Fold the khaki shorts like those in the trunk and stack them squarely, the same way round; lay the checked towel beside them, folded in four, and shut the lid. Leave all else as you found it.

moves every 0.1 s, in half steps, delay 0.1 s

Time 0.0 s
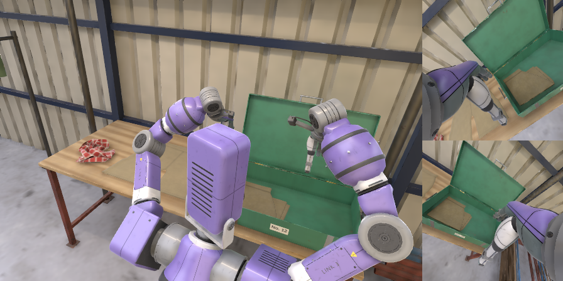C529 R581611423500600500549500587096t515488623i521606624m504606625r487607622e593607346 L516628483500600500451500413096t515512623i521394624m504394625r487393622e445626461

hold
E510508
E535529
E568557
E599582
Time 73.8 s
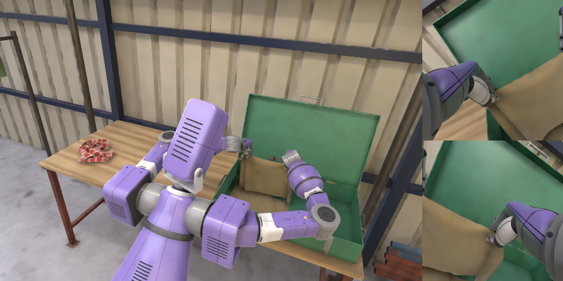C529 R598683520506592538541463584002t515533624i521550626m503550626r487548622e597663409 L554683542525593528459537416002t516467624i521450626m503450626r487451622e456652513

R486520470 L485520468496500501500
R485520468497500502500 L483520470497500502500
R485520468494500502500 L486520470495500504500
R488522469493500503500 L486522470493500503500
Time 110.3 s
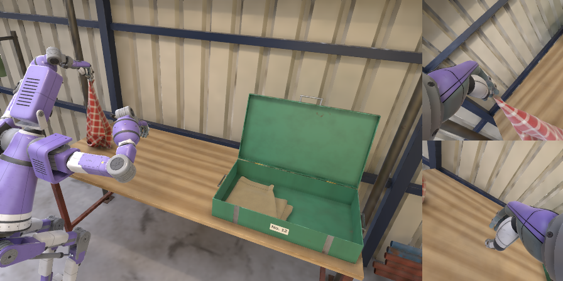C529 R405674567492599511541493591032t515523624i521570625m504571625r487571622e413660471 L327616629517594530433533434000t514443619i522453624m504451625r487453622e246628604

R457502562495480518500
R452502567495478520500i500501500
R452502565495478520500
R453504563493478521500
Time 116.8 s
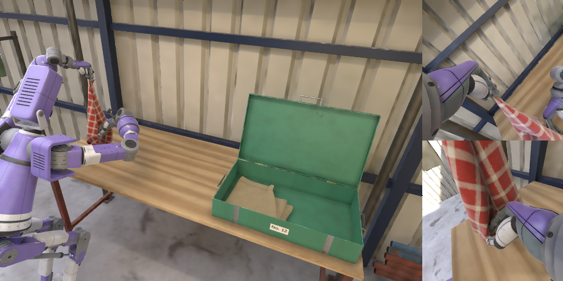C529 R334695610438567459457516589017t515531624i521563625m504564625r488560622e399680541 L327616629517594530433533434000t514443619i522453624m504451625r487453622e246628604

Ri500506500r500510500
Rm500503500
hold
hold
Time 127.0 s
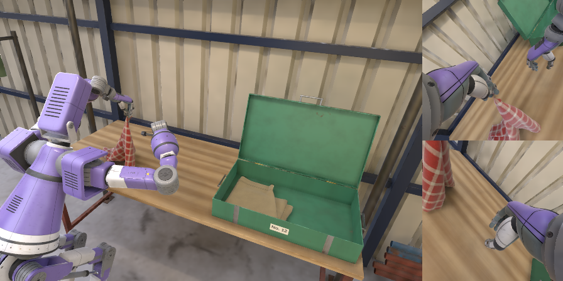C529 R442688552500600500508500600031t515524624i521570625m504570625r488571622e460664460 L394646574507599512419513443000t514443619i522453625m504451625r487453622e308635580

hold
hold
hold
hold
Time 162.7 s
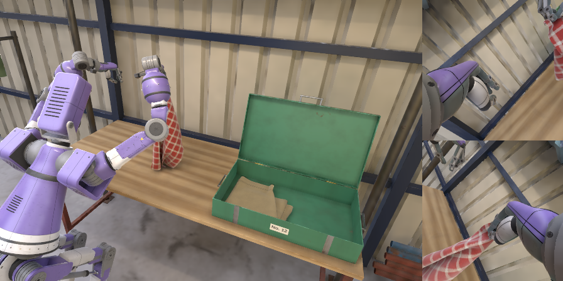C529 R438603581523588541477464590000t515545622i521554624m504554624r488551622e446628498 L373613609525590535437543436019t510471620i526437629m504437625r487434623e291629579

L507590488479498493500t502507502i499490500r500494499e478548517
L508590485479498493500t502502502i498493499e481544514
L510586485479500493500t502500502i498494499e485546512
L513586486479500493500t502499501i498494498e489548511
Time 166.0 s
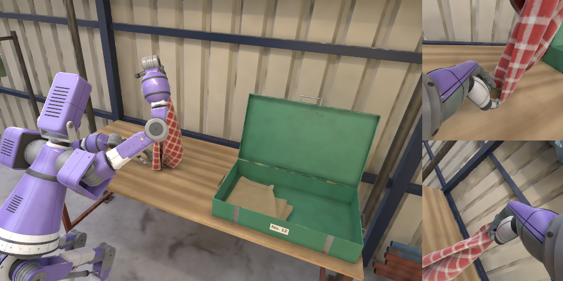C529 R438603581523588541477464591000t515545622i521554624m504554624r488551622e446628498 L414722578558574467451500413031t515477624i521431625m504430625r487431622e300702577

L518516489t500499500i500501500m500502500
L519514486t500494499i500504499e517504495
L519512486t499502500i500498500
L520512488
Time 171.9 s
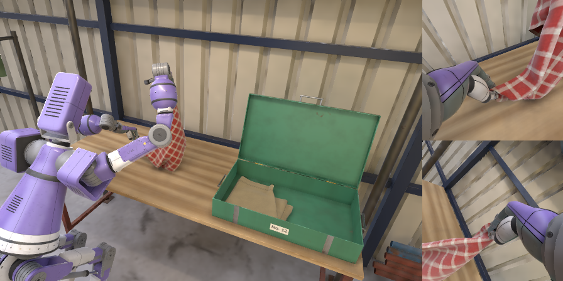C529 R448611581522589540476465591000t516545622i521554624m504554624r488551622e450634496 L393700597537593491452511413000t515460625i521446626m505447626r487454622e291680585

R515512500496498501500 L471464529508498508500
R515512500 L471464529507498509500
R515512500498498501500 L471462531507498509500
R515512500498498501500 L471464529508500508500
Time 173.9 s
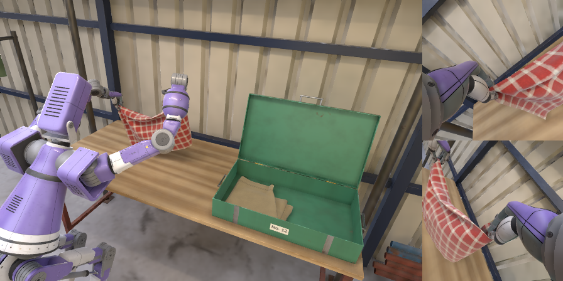C529 R463628582518594531471475592000t516545622i521554624m504554624r488551622e452640495 L364657627508597524452524416000t515460625i521446626m505448626r487454622e282652585

R511524503497500503500 L483450519510496508500
R511526503 L484450517510498508500
R512528505496500501500 L486448516510498508500e504466493
R510526506496500501500 L489450513510496508500
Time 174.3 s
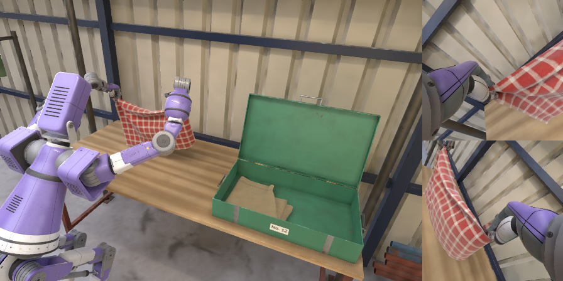C529 R465634583516594529472477593000t516545622i521554624m504554624r488551622e453643496 L360646632502595531453528416000t515460625i521446626m505448626r487454622e284647584

R505522505 L494460508510496508500
R503516503 L497472505508498506500
R502508501498500501500 L499486502
R500502500 L498496501
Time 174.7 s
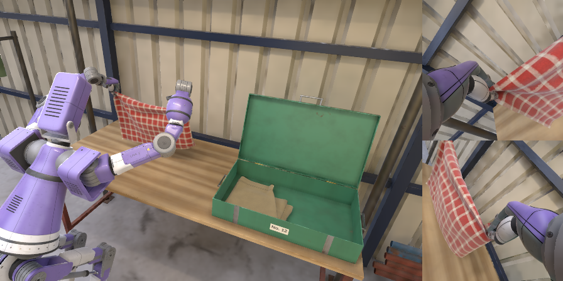C529 R467638584515595527472478593000t516545622i521554624m504554624r488551622e453645496 L359638634497593537453531417000t515460625i521446626m505448626r487454622e286641583

hold
hold
hold
hold
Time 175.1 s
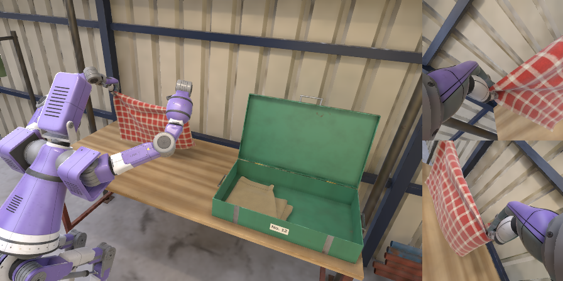C529 R467638584515595526472479594000t516545622i521554624m504554624r488551622e453645496 L359638634497593537453531417000t515460625i521446626m505448626r487454622e286641583

hold
E498498
E490482
E476457
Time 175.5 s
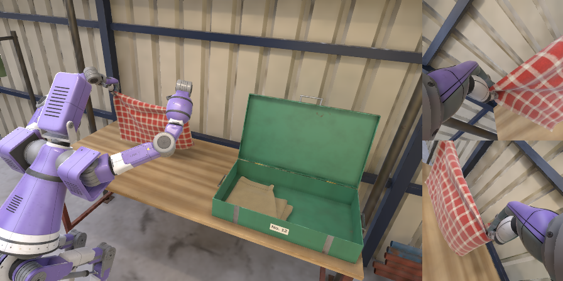C529 R467638584515595526472479594000t516545622i521554624m504554624r488551622e453645496 L359638634497593537453531417000t515460625i521446626m505448626r487454622e286641583

E464436
E463434
E474454
hold
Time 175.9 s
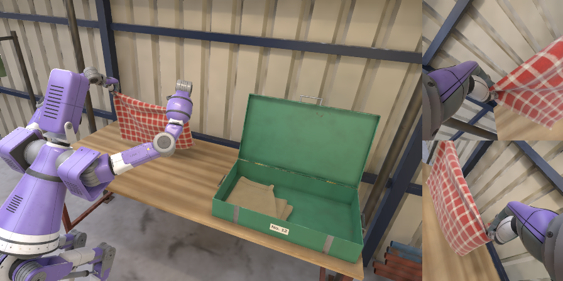C529 R467638584515595526472479594000t516545622i521554624m504554624r488551622e453645496 L359638634497593537453531417000t515460625i521446626m505448626r487454622e286641583

hold
hold
hold
hold
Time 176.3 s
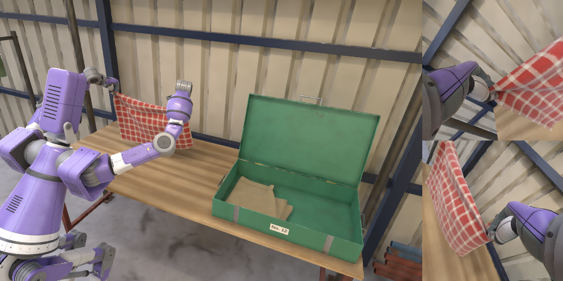C529 R467638584515595526472479594000t516545622i521554624m504554624r488551622e453645496 L359638634497593537453531417000t515460625i521446626m505448626r487454622e286641583

hold
R505502506504506503500 L503502507501500497500
R509504514506514504500 L507504514
R514508520509520505500 L510506522502500495500
R515510524510526507500 L512508525504500494500
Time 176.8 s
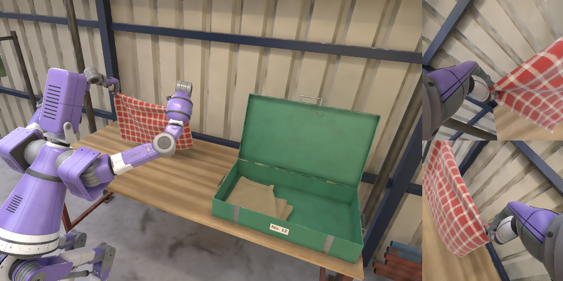C529 R468639586515595528479475594000t516545622i521554624m504554624r488551622e454646496 L360639636498593537453532417000t515460625i521446626m505448626r487454622e287642584

R516510525511528508500 L512510525504498494500
R515510524511528506500 L512510525504498494500
R515512524511528506500e504508489 L510512526503500492500
R515512522512528507500 L509514524503500492500
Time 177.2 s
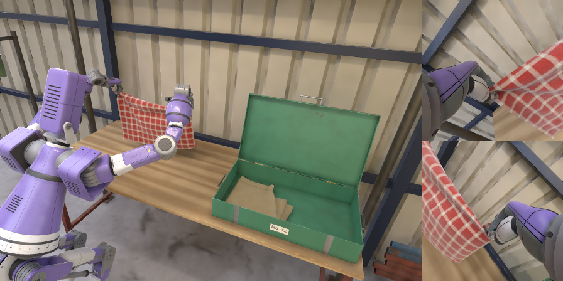C529 R471641591517593532500467594000t516545622i521554624m504554624r488551622e455648495 L362641641502592539456536418000t515459625i521446626m505448626r487454622e288644584

R514510520512528507500 L508512523506500493500
R514512520510528507500 L509510520506500493500
R512514521510530507500 L508514521504498494500e498506501
R509514520511528506500 L507514519504500494500
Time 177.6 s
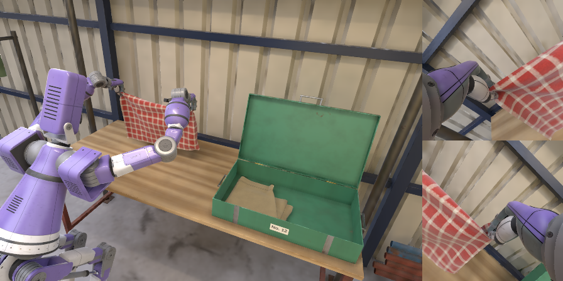C529 R475644596519591536522460589000t516545622i521554624m504554624r488551622e455650495 L365644646507590542458541419000t515459624i521446626m505448625r487454622e288647585

R509514515511528508500 L506514517504500494500
R511514515511528508500 L506516517504500494500
R510518517511528508500 L507518519
R511520519511528510500 L508520521504500498500
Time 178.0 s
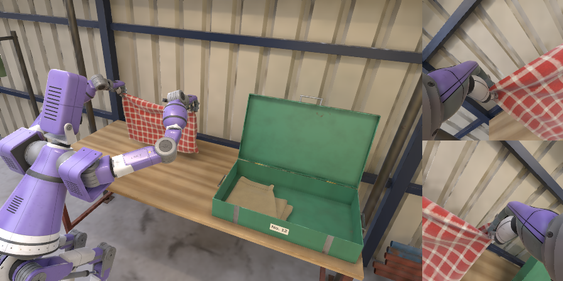C529 R477646599521590539540456580000t516545622i521553624m504554624r488551622e455652497 L366646650510589544460544420000t515459624i521446626m505449625r487454622e288649585

R508520518510526511500 L507520519504500498500
R508524518510526511500 L507520519504500498500
R509524515510528511500e493506514 L506522517504500498500
R509524514510528511500e493502514 L505524515504500498500
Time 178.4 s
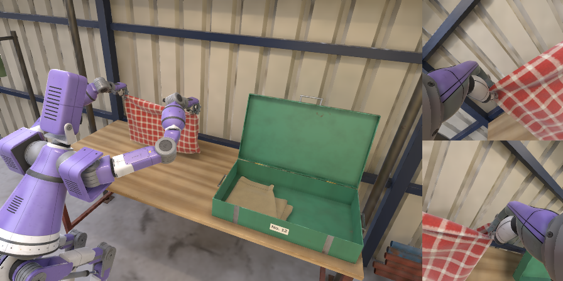C529 R479651604522588541561454565000t516545622i521553624m504554624r488551622e453654501 L368651655511588546460547421000t515459624i521446626m505449625r487454622e289652586

R507522510511528510500 L503524512504500498500
R506526508509528509500 L501528511504500498500
R503526505507526510500 L501526506
R500532500505524511500 L498532501500500500500
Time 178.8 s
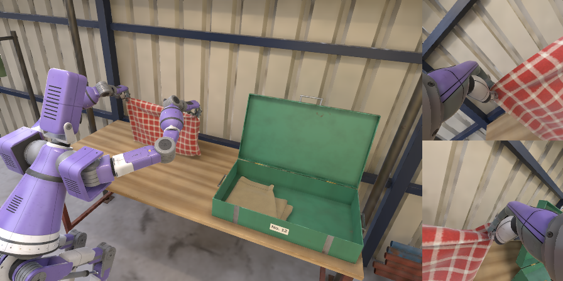C529 R481656606524587543575455549000t516545622i521554624m504554624r488551622e452655503 L369656657513587548461549422000t515459624i521446626m505449625r487454622e289655586

R496536486500518509500 L494536487496500502500
R491540476497512508500 L489540476493500503500
R487538468497508508500 L486538469493500503500
R486536465494508507500 L484536466493500503500
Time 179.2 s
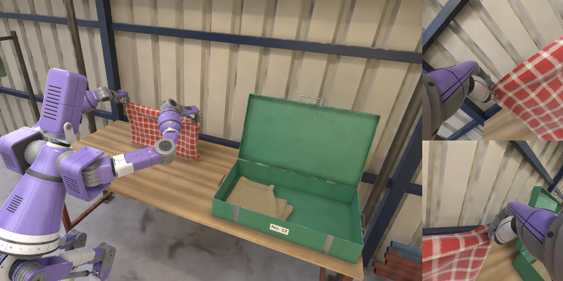C529 R479665603523588541585461537000t516545622i521554624m504554624r488551622e453660502 L367665654511588546460546421000t515459624i521446626m505449625r487454622e284660586

R485536463494508507500 L483536464493500503500
R485534463494506507500 L481534465495500503500
R485536463494506507500 L481534465493500503500
R485536463492504506500e510506475 L484534466491500504500e480504494
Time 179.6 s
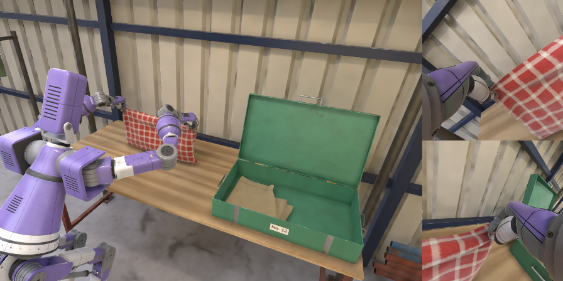C529 R476672596521591537588466534000t516545622i521554624m504555624r488551622e455662498 L363672647510590543459543419000t515459624i521446626m505449625r487454622e280663586

R486536465490502507500e508502474 L484536466489500505500e480502496
R484534466490500507500 L484534466489500505500
R484534466491500504500 L484534466491500504500
R483534464491500504500 L485534463491500504500
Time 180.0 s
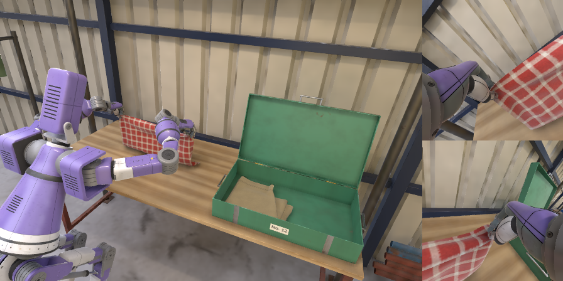C529 R473679587517593531590472534000t516545622i521554624m504555624r488551622e457664493 L360679639507593536458536416000t515459624i521446626m505449625r487454622e275664584

R483532464491500504500 L483534464491500504500
R485532463491500504500 L482532462491500504500
R485532463492500506500 L482532462491500504500
R484532461492500506500 L485532463491500504500
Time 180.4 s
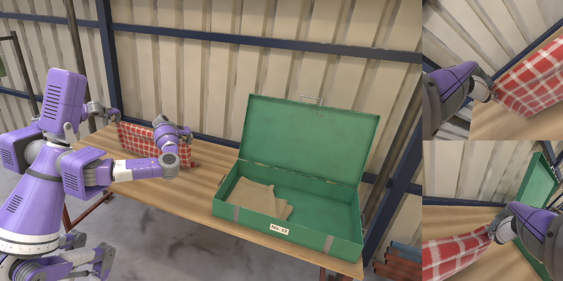C529 R468688578514596525591477535000t516545622i521554624m504555624r488551622e459667486 L355688630504595530457529414000t515459624i521446626m505449625r487454622e270667583

R482532462491500504500 L485532463491500504500
R483530464491500504500 L482532462489500505500e484500494
R482532462490500507500e504500476 L482530462489500505500
R483532459490500507500e503498474 L482528462491500504500
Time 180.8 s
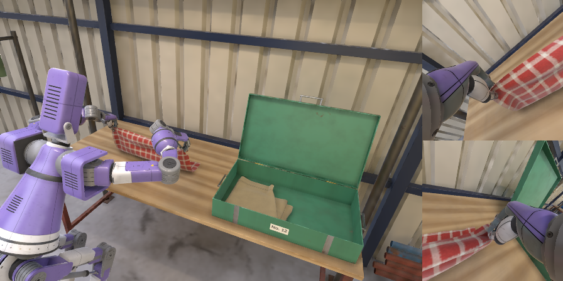C529 R465694571511597520591482536000t516545622i521554624m504554624r488551622e459668481 L352694622501597524457522413000t515459624i521446626m505449625r487454622e267668582

R484528461491500504500 L483530459491500504500
R482530462489500505500 L481530460489500505500
R481530460490500507500 L481530460490500507500
R483528459490500507500 L482528462490500507500
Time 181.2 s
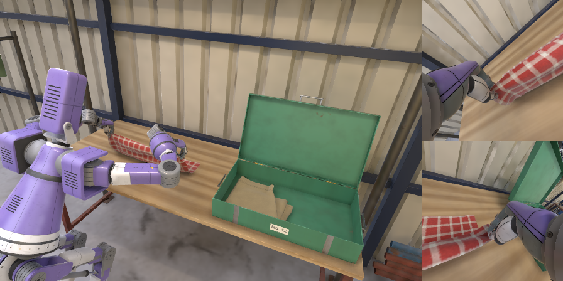C529 R461701562507599513592488537000t516545622i521554624m504554624r488551622e460669476 L348701613498598517456515411000t515459624i521446626m505449625r487454622e263670580

R483528459489500505500 L483528459489500505500
R481528460489500505500 L481528460489500505500
R480526458491500504500 L481528460489500505500
R482526457490500507500 L480526458489500505500
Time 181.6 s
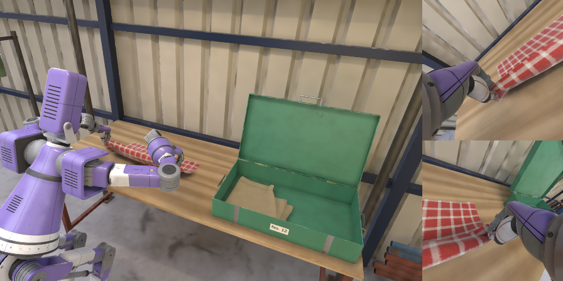C529 R457707553503600506592495538000t516545622i521554624m504554624r488551622e460669471 L344707604494599510456506411000t515459624i521446626m505449625r487454622e261672579

R482526457490500507500 L482526457491500504500
R482526457489500505500 L482526457491500504500
R480526458489500505500 L480526458489500505500
R482522462491500504500 L481524460489500505500e493500494
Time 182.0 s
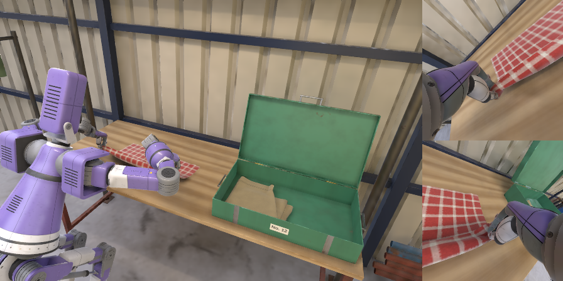C529 R452713543499600498592501538000t516545622i521554624m504554624r488551622e460670465 L340712595490599503455499410000t515459624i521446626m505449625r487454622e258673577

R486518469493500503500 L486518469491500504500e494496496
R492512477495500504500 L490512478495500503500
R495506489497500504500 L495506489
R498502496 L498502496
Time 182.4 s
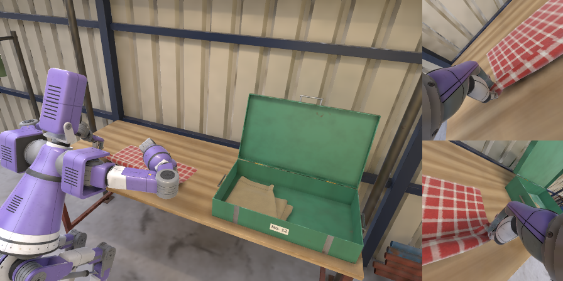C529 R449716536496600493592506538000t516545622i521554624m504554624r488551622e460670461 L336717588488599497456492411000t515459624i521446626m505449625r487454622e256674576

hold
hold
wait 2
E500508
E500529
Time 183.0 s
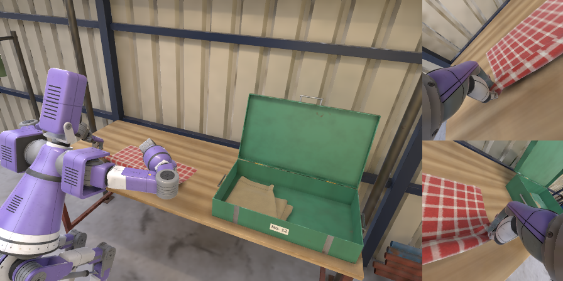C529 R449717536496600493592507538000t516545622i521554624m504554624r488551622e460670461 L336717587487599497456492411000t515459624i521446626m505449625r487454622e256674576

E500554
E500567
E500558
hold
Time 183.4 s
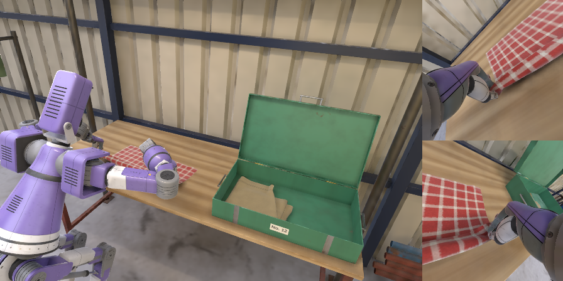C529 R449717536496600493592507538000t516545622i521554624m504554624r488551622e460670461 L336717587487599497456492411000t515459624i521446626m505449625r487454622e256674576

hold
hold
hold
hold
hold
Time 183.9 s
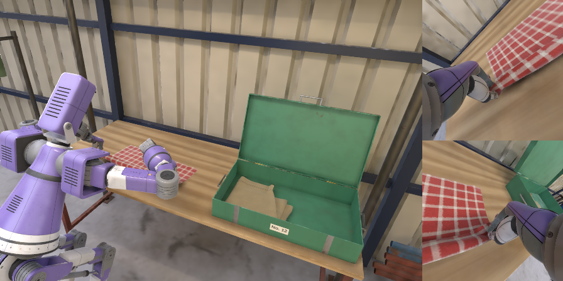C529 R449717536496600493592507538000t516545622i521554624m504554624r488551622e460670461 L336717587487599497456492411000t515459624i521446626m505449625r487454622e256674576

hold
R503492501 L503492505
R504482505 L507482510500502500500
R509474509502502499500 L512472516
R510468513 L514468520498504501500
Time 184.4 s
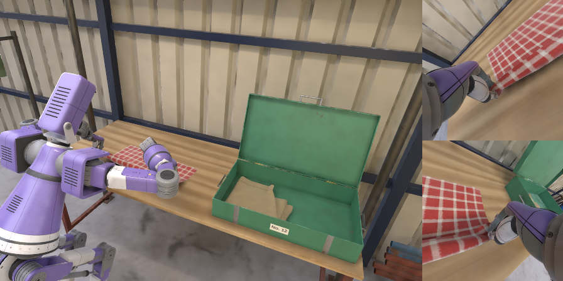C529 R450713537496600493593506537000t516545622i521554624m504554624r488551622e460669462 L338713589487599497455492411000t515459624i521446626m505449625r487454622e257672577

R511466515503502496500e501488513 L515468524
R511468515 L517468527500504500500
R515472517502504499500 L520472528502504499500
R516478519502504499500 L521476530502504499500
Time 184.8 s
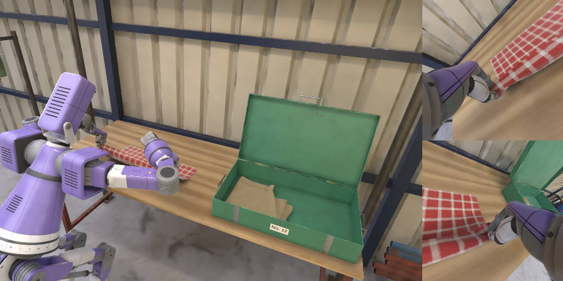C529 R452707540497600495593505536000t516545622i521554624m504554624r488551622e460667464 L341707594487599497453491412000t515459624i521446626m505449625r487454622e260670579

R515482524 L521482535500502500500
R516486525502502499500 L521486536498502501500
R517488527500502500500 L523488535
R517492527 L523492535496500502500
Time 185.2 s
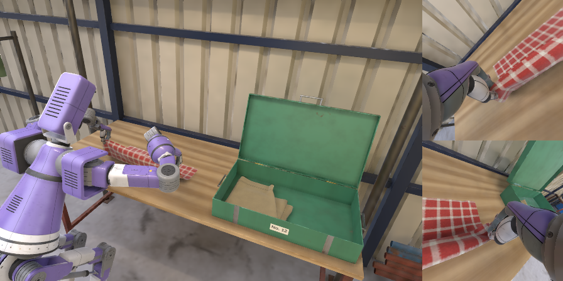C529 R456704545497600496594504534000t516545622i521554624m504554624r488551622e460667468 L345703602486599497451490413000t515459624i521446626m505449625r487454622e265669581

R518494529500502500500 L522494538
R518494529500504500500 L522494538498500501500e529490511
R518494529 L522494538499500503500e529488511
R519498531497502499500 L524498537498500501500
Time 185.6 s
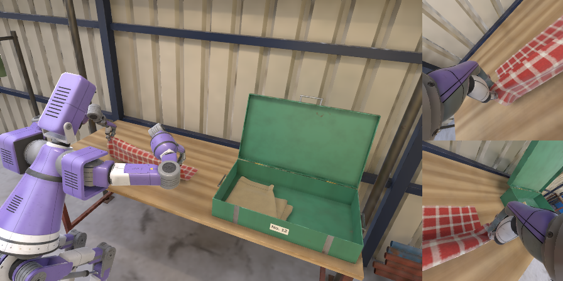C529 R460702551497600495595505532000t516545622i521554624m504554624r488551622e460668474 L350702610485599494451487414000t515459624i521446626m505449625r487454622e271668583

R520502533e497496530 L522502538496500502500
R517506532498502501500e497496526 L520508539496500502500
R519512531498504501500 L521512536496500502500
R519518531 L521518535496500502500
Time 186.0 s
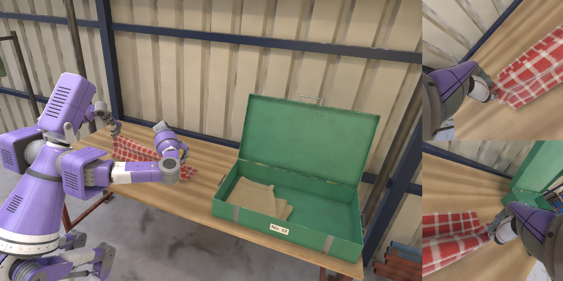C529 R464703558496600493595506531000t516545622i521554624m504554624r488551622e460667480 L355703618483598491451484414000t515459624i521446626m505449625r487454622e278667585

R516522530498502501500 L521522535497500504500
R516524530498502501500 L518524534497500504500
R518524529498502501500 L519524531496500502500
R518526529498502501500 L517526532496500502500
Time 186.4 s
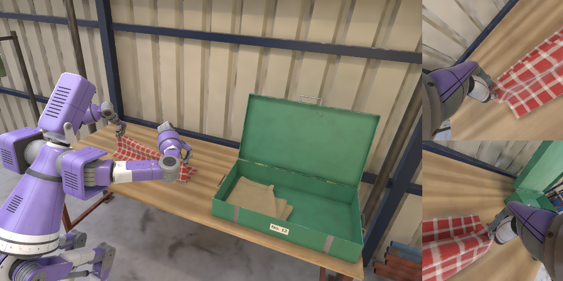C529 R468708565495599491595507529000t515545622i521554624m504554624r488551622e458669487 L360708625481597488452480415000t515459624i521446626m505449625r487454622e285668586

R515528528498504501500 L517528532496500502500
R515528528 L519528531496500502500
R515528528497502499500 L518528529496500502500
R515530526 L515530528496500502500
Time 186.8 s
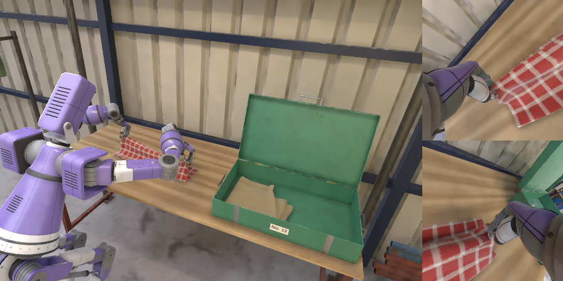C529 R472714571494599489596509526000t515545622i521554624m504554624r488551622e456672495 L364714632479596484452476416000t515459624i521446626m505449625r487454622e295671587

R515530528498500501500 L515532528497500504500
R515528526 L516528525497500504500
R511524519498500501500 L511524519496500502500
R507518510 L505518511496500502500
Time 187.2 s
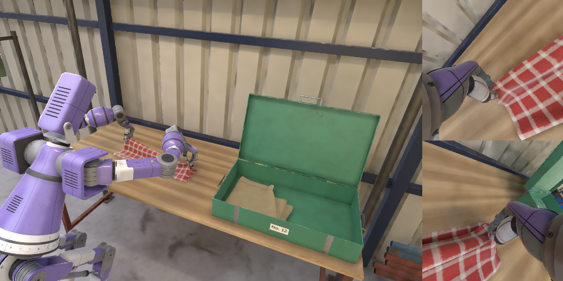C529 R475720577493599487596510526000t515545622i521554624m504554624r488551622e453674500 L367721638477595480453472417000t515459624i521446626m505449625r487454622e303672586

R503510505 L503510505
hold
hold
hold
hold
